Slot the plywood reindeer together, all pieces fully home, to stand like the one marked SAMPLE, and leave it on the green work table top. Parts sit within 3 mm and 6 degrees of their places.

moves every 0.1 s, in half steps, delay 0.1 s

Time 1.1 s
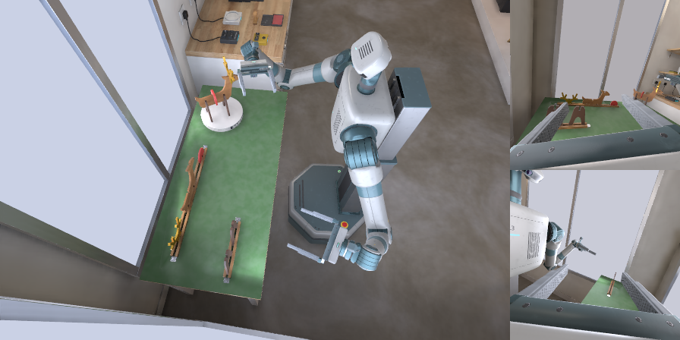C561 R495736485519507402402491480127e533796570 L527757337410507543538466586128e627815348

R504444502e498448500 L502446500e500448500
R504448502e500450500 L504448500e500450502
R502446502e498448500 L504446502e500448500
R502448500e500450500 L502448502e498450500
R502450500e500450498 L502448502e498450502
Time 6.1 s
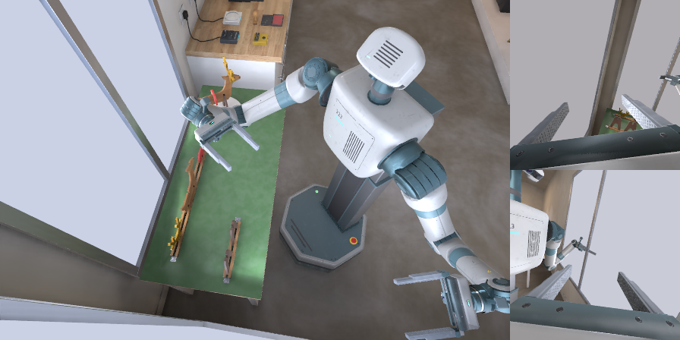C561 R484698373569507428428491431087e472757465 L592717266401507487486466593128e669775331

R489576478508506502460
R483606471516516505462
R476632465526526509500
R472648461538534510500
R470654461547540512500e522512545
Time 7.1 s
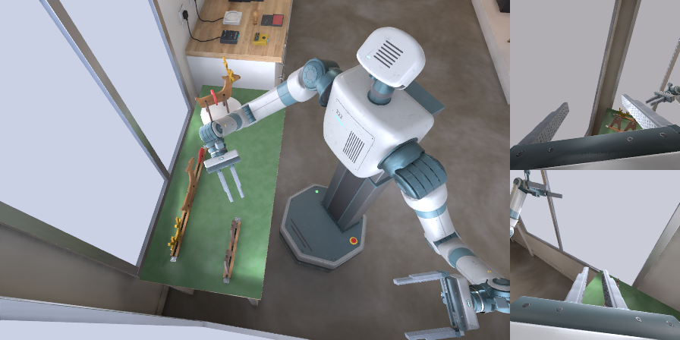C561 R472754358529555422405508470032e481765476 L592717266401507487486466593128e669775331

R469650471553548514500e508518458
R469648473551546516500e514522443
R471646475551544514500e517524431
R473638479543536512500e523526435
R477628481532528509500
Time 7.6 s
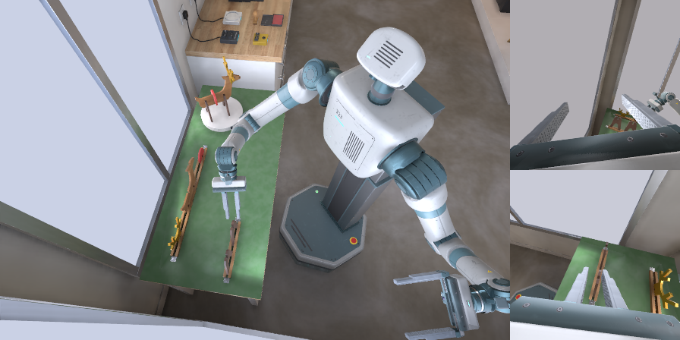C561 R466786352500582442400504505032e485769465 L592717266401507487486466593128e669775331

R483612483520518507500
R489596484512510503500
R494578490
R496560494502502502500
R500544498
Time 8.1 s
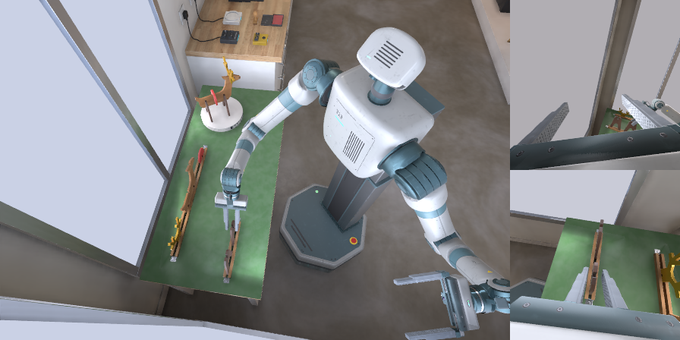C561 R463806349494587451401500513032e489773460 L592717266401507487486466593128e669775331

R502528500
hold
hold
R500498502
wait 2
R500498502
hold
R500496504
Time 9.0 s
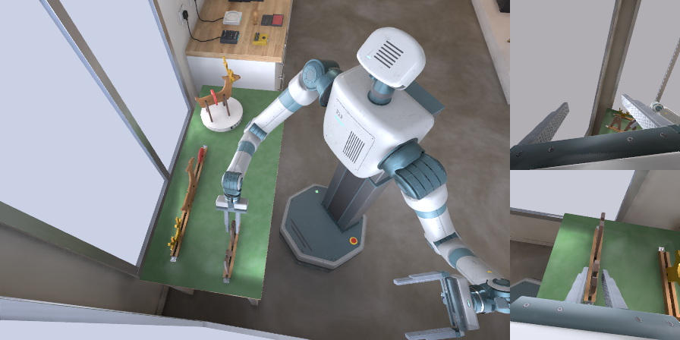C561 R463811348493587451401500514032e491774460 L592717266401507487486466593128e669775331

hold
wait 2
R502498498
R504498496500502500468
hold
hold
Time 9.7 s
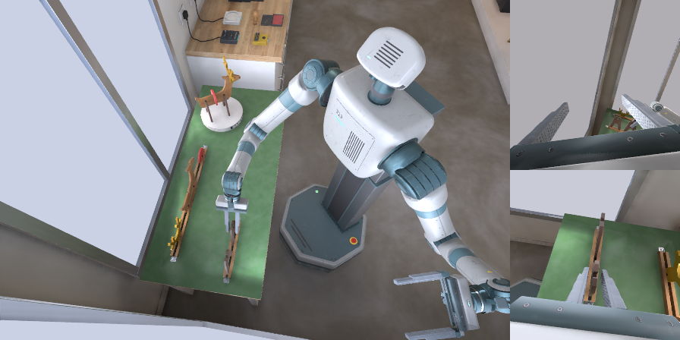C561 R463811348493587451401500514014e491774460 L592717266401507487486466593128e669775331

hold
R500498502
R500490502
R500480502
R500464504
R498454510
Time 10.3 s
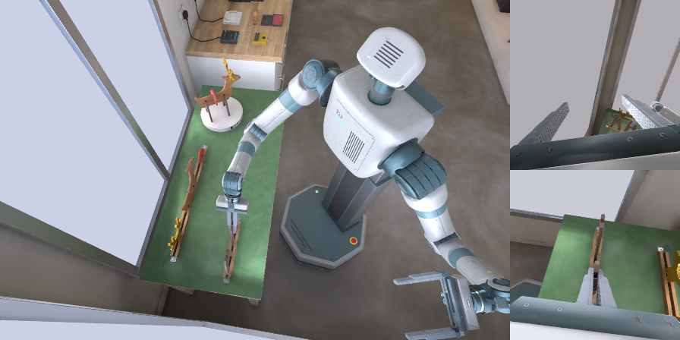C561 R463809348493587452401500514008e490774459 L592717266401507487486466593128e669775331

R489456530
R480464555
R468480583e489486571
R463490604e496484592
R457504616
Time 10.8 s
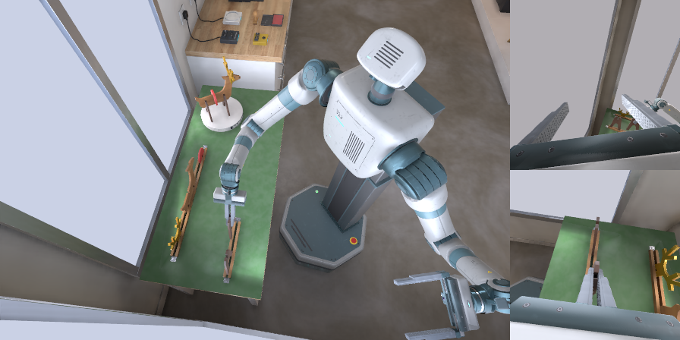C561 R460802357493587451401500515008e487771469 L592717266401507487486466593128e669775331

R457510616
R461516606
R466520590
R473524569500502500500
R482526551
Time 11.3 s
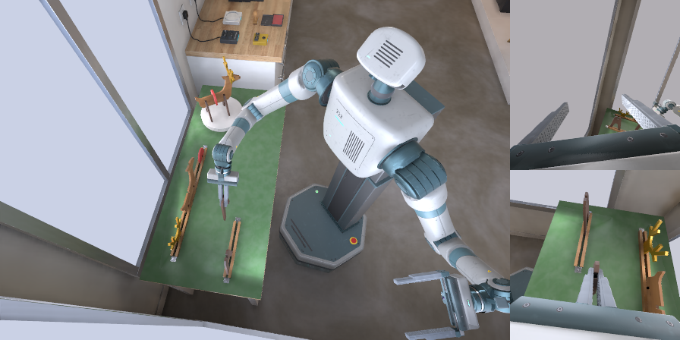C561 R451805380493587451401500514008e489766490 L592717266401507487486466593128e669775331

R489524530
R497520514
hold
R502504502
hold
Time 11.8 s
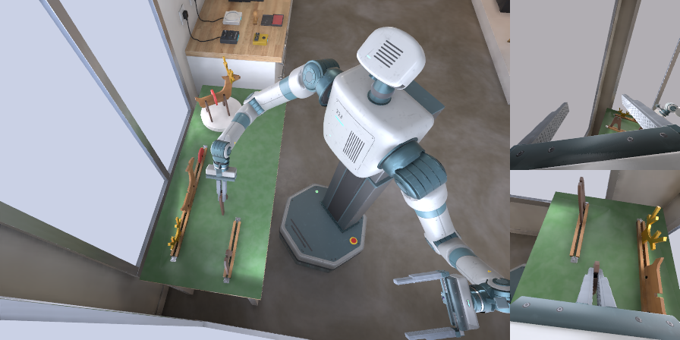C561 R449809385493587451401500515008e490766493 L591717266401507487486466593128e669775331

hold
hold
R500504502
R500508500
R502508500
R502504502500500500524
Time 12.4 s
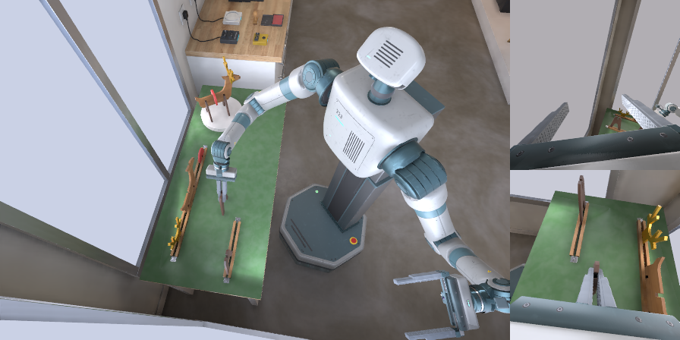C561 R449810385493587451401500515008e491766493 L591717266401507487486466593128e669775331

R502500502
hold
hold
hold
R500486498
R500472492
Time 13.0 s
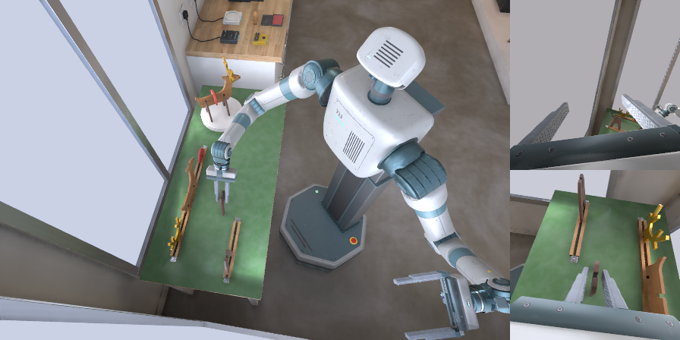C561 R449810385493587452401500515032e491766493 L591717266401507487486466593128e669775331

R497442480
R499418468e466490461
R504404450e459490442
R511408431e459494422
R524430405e466502399
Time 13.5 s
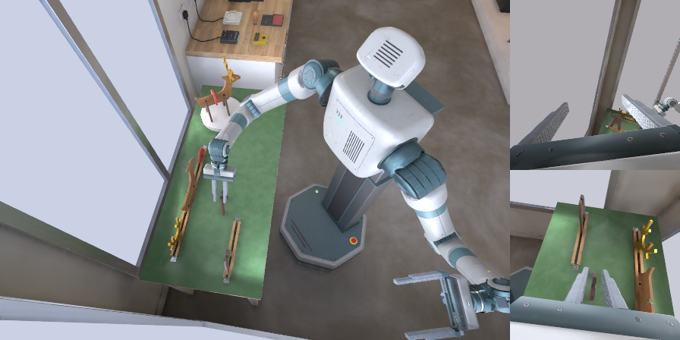C561 R449795377492587451401500515032e484764484 L591717266401507487486466593128e669775331

R533456384498498500500e477512383
R540486372
R542510368496498500500
R540528368
R536542370496500502500
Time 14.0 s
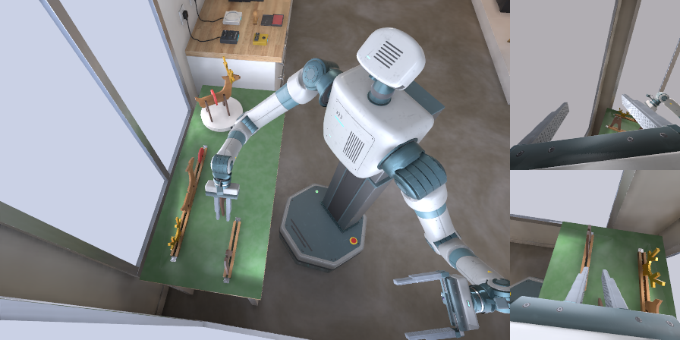C561 R457792350493586450401500514032e481767459 L591717266401507487486466593128e669775331

R527552375496500502500
R519558381
R507558396e528510411
R498556410e527504421
R495550430
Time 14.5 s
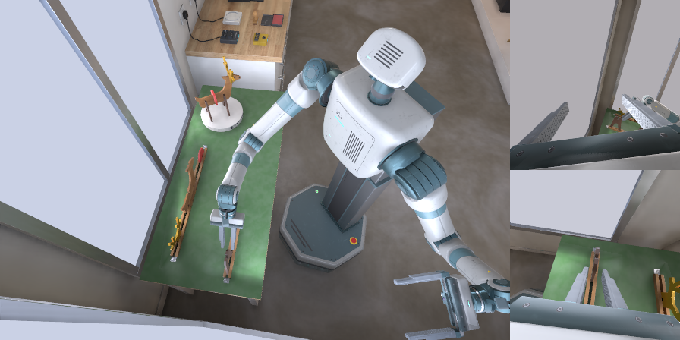C561 R460804325493586449401500514032e487770438 L592717266401507487486466593128e669775331

R492540444
R494528464
R495518476
hold
hold
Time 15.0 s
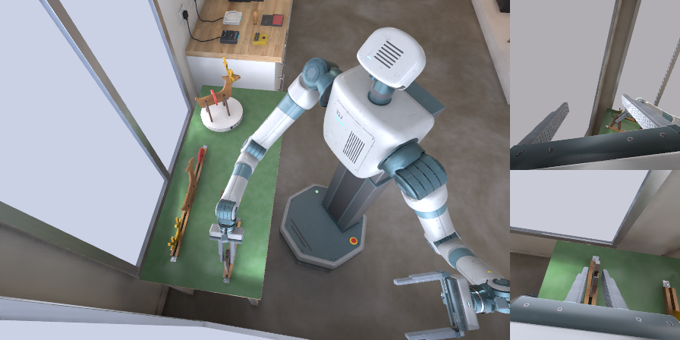C561 R459811316493586449401500514032e488769430 L592717266401507487486466593128e669775331

hold
hold
hold
R500498502500500500468
hold
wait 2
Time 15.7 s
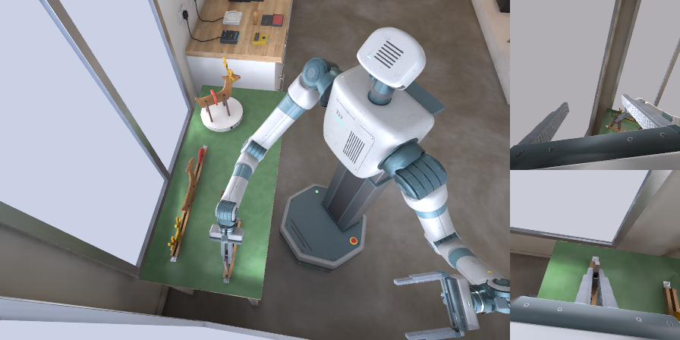C561 R459811316493586449401500514008e489769430 L592717266401507487486466593128e669775331

hold
R500490504
R500478504
R500458504
R498440504
R493428518
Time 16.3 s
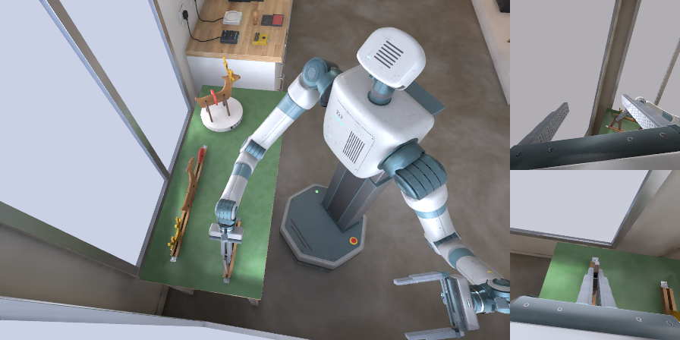C561 R459805316492586449401500514008e487768430 L592717266401507487486466593128e669775331

R482426537
R469440567
R456456592e471494569
R447476610e476498589
R441490619e480500597
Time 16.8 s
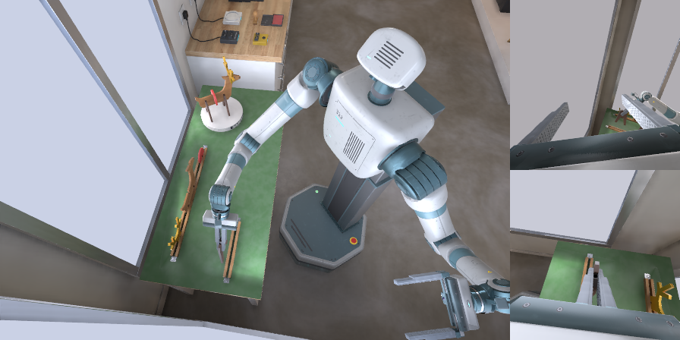C561 R453794327492586449401499514008e482765437 L592717266401507487486466593128e669775331

R441502621
R441510621
R441516619500502500500
R441520619
R443524619
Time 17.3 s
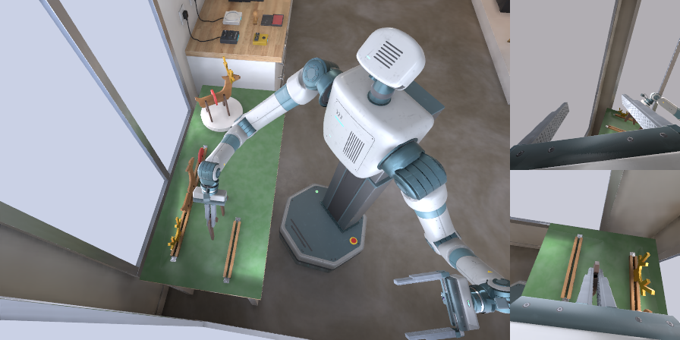C561 R441795353492586449401500515008e478764459 L592717266401507487486466593128e669775331

R443526619e506488594
R445530615
R447532608
R452532596
R460530584
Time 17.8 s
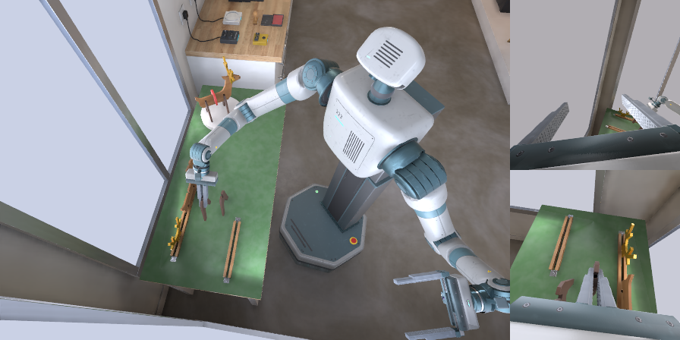C561 R428803379492585449401500515008e480761482 L592717266401507487486466593128e669775331

R469528565
R478528549
R487524529
R495520514
hold
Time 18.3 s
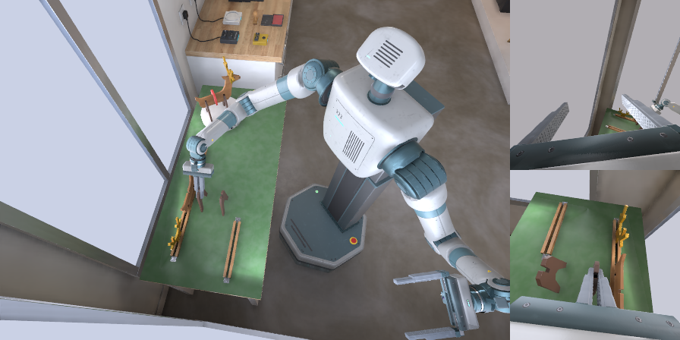C561 R423809389492585449401500515008e481760489 L591717266401507487486466593128e669775331

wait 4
R502498500
hold
hold
R504502498
R504506498500502500500
R504508498
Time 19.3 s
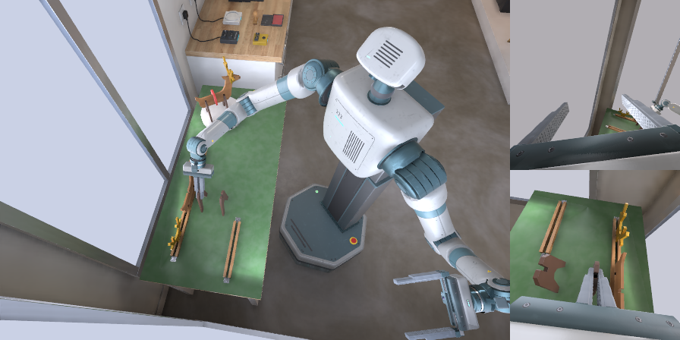C561 R423810388492586449401500515008e482760488 L591717266401507487486466593128e669775331

R502504500500500500524
R502500502500500500500
hold
hold
R500496500
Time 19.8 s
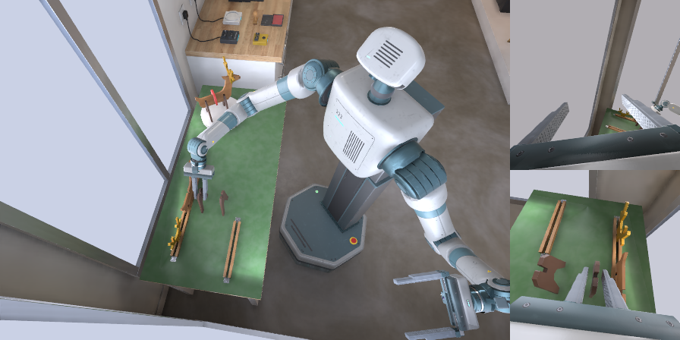C561 R423811388492586449401500516032e482761488 L591717266401507487486466593128e669775331

R500486496
R500472490
R499442482e481490483
R495416474e471482475
R487390477e459470474
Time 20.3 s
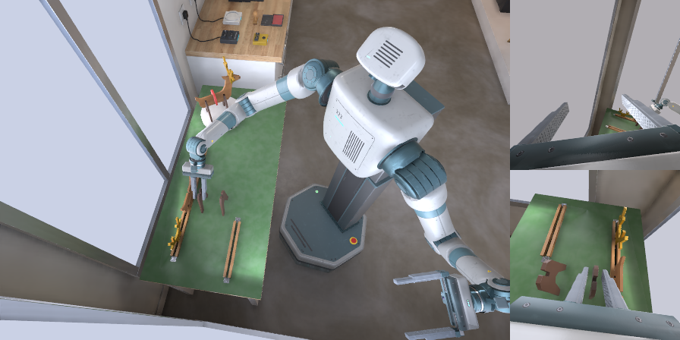C561 R423805386492586449401500516032e481760487 L591717266401507487486466593128e669775331

R478378491e453456480
R463386522
R450408554502498500500
R444448585
R444488601
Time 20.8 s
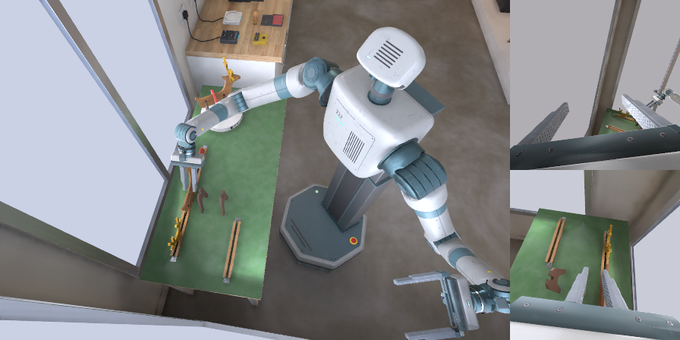C561 R414782391492586450401499515032e471749488 L591717266401507487486466593128e668775331

R453534604500498498500
R464572600e526504551
R478600587e536520540
R491612572e539530532
R498610556e537528522
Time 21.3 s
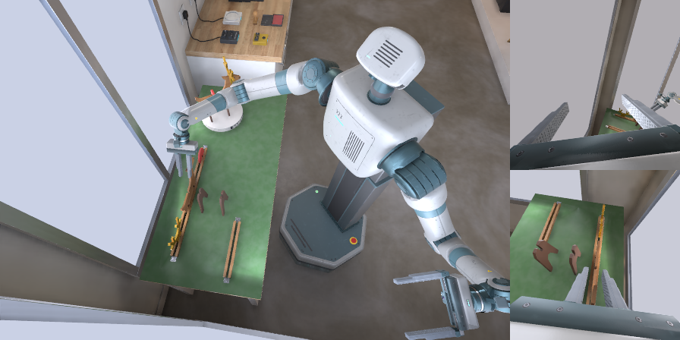C561 R407794409494586449401501514032e475748497 L591717266401507487486466593128e669775331

R504600544502500502500e533528515
R505584532
R505566526
R505546518
R503528512
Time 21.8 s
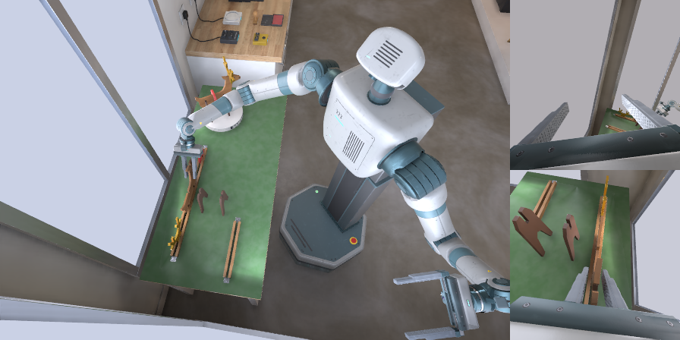C561 R408813418493586450401500514032e481754500 L591717266401507487486466593128e669775331

R502514506
hold
hold
hold
R502498500500500500468
hold
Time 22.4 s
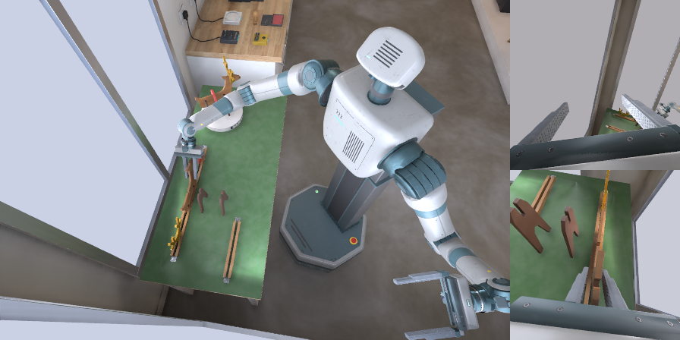C561 R408816419493586450401500514026e482755500 L591717266401507487486466593128e669775331

hold
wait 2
R502490500
R502478500
R502456502
R502434502
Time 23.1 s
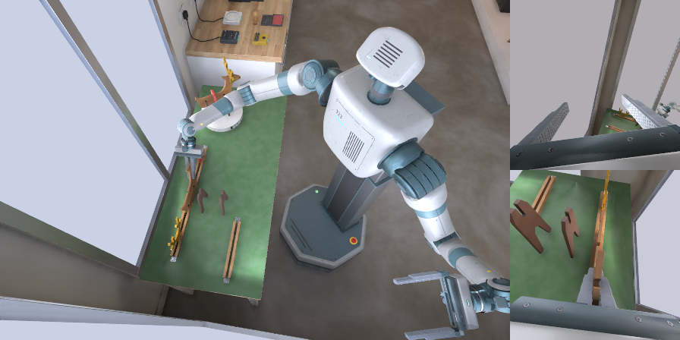C561 R408814419493587450401500514008e482754501 L591717266401507487486466593128e669775331

R506408498498506500500
R512390491498514500500
R525384481498534500500e501480526
R539388472500550500500e509494520
R551404466500564500500e514510505
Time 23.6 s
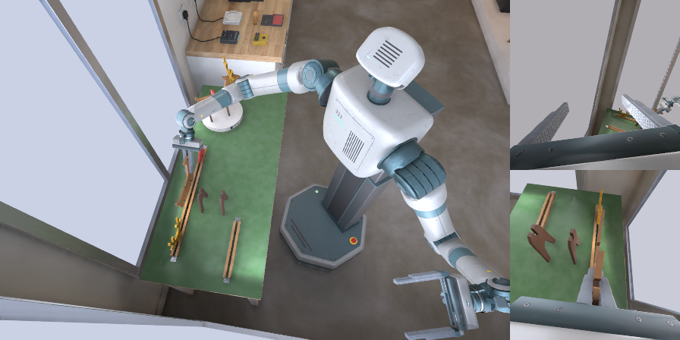C561 R410794417487586452403500526008e481749507 L591717266401507487486466593128e669775331

R552420464498568500500
R556438459498570498500
R558448459498570498500
R564456455498570498500
R568460455498572500500e488542410
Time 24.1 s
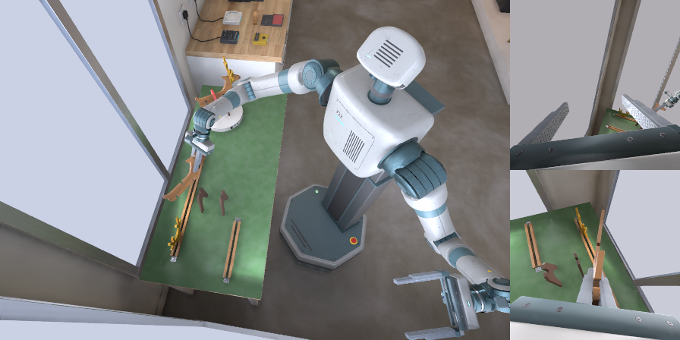C561 R421779409465587464429500570008e483755500 L591717266401507487486466593128e668775331

R572466455500572500500e470520409
R572472457500570500500e456498410
R564480463500560500500e454488416
R553488470500548498500e465492423
R547492472500540498500e449466442
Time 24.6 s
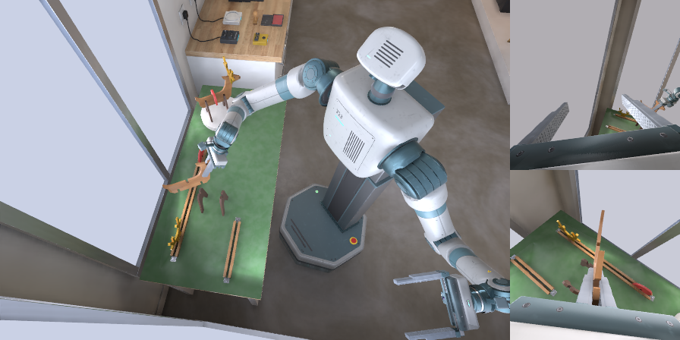C561 R436773399451586486471500596008e475757481 L591717266401507487486466593128e668775331

R545494472500536498500e422418459
R549496472500536500500e402378464
R551498476500536498500e402362454
R555504474498536498500e417372438
R561510469500532498500e434392419
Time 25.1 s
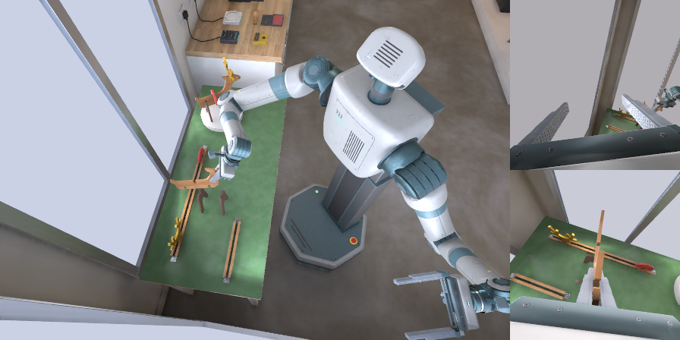C561 R444772393449586498496500600008e461741473 L591717266401507487486466593128e669775331

R561518467500526498500e454418416
R549528472500516498500e473448431
R531532483e486468459
R516530493e493480480
R508520500500500498500e496486492
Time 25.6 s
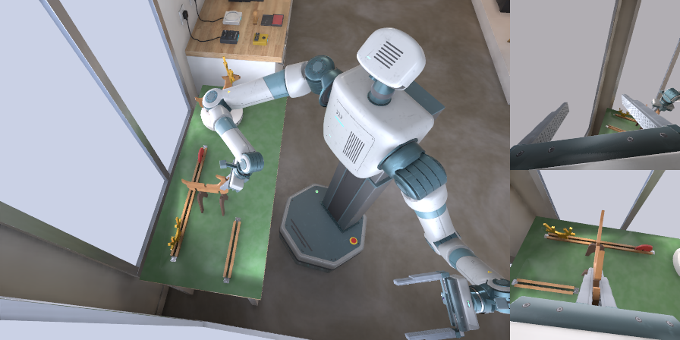C561 R455778386450586507514500599008e451723457 L592717266401507487486466593128e669775331

R502510504e498492498
Re498496500
hold
hold
hold
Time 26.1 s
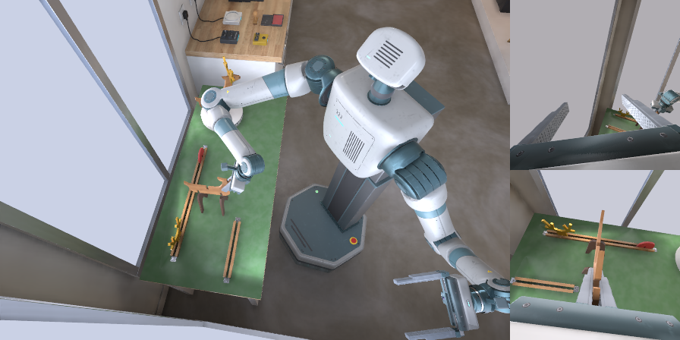C561 R456780386450587507514500599008e451722457 L592717266401507487486466593128e669775331

R500504502e500496496
R500514500500502502500e498494494
R500532500e498492490
R500546500e496488490
R502544502e496488492
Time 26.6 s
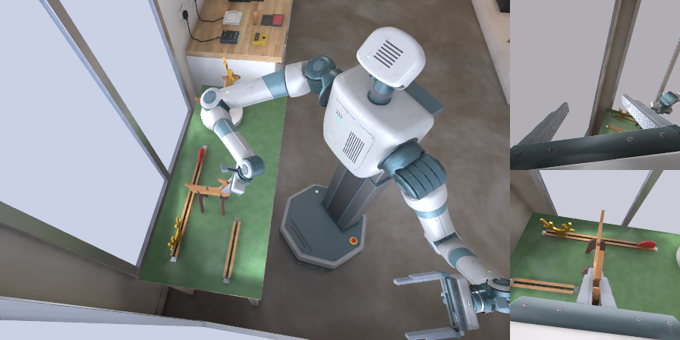C561 R456785386450586508515500599008e450721456 L592717266401507487486466593128e669775331

R502532502e496488494
R502516502e496490498
hold
hold
hold
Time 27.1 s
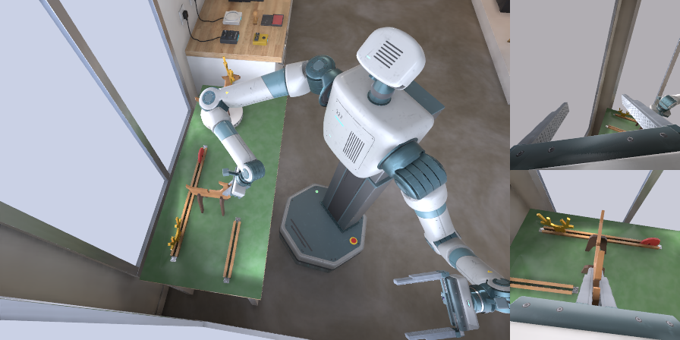C561 R456789386450586507515500599008e450719455 L592717266401507487486466593128e669775331

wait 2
R502516502e498494494
R502532504e498492490
R502534504e498492490
R500522502500500500523
hold
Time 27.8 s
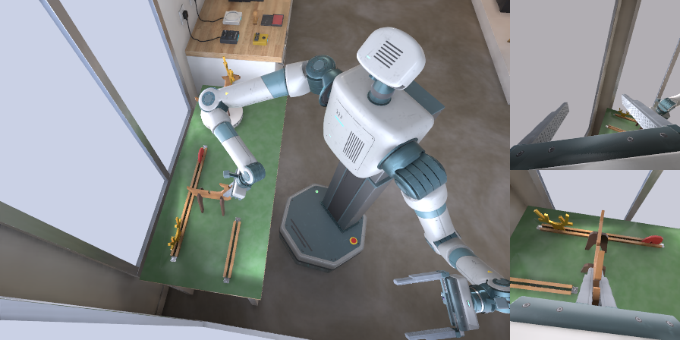C561 R456794386450586508515500599008e450718454 L592717266401507487486466593128e669775331

hold
R502500502
R502498502
R498488502
R492472504
R482446505
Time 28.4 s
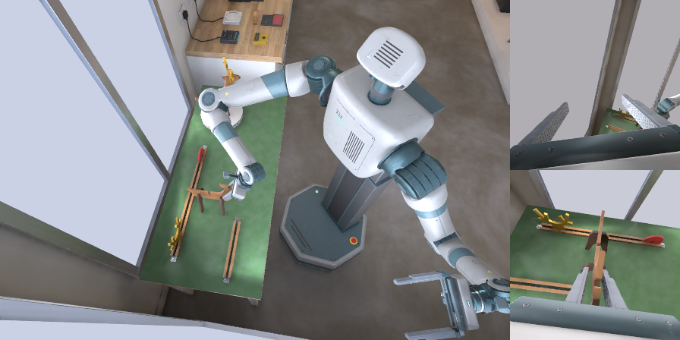C561 R455794386450586508515500599031e450718454 L592717266401507487486466593128e669775331

R472420507
R460390508e481426525
R450368512500498500500e482412535
R443362523500492500500e484402555
R436372537500482500500e494408582
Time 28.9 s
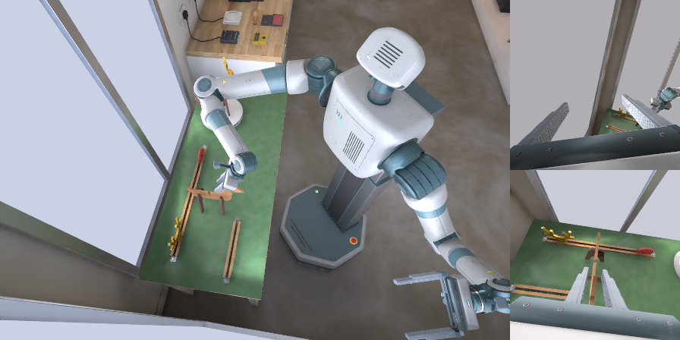C561 R447771388450586507513500599031e446702460 L592717266401507487486466593128e669775331

R429402559502470498500e505424620
R425434581502460498500e521440655
R424476599502448498500e542466686 Le500500498
R429508611502436498500e565484701
R435536615502430496500e583496699
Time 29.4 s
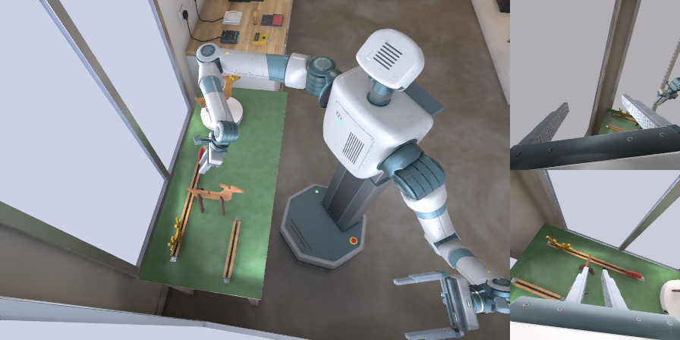C561 R433758402451587495487499599031e449691485 L592717266401507487486466593128e669776330

R443556615502426496500
R451572610502426496500
R459580606502426498500
R464582598502430498500
R470582589502434498500
